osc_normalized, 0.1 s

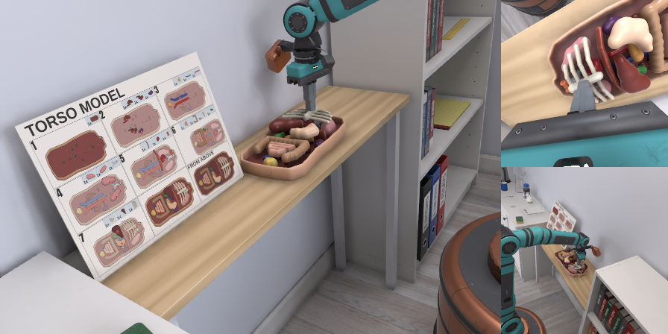R 629 -122 831, 1 0 -100, 53 85 0, 0. Camera 411 1032 1292, 29 -83 -47, -96 -27 -13

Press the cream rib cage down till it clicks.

[0.001, 0.000, 0.025, 0.000, 0.000, 0.000, 1.00]
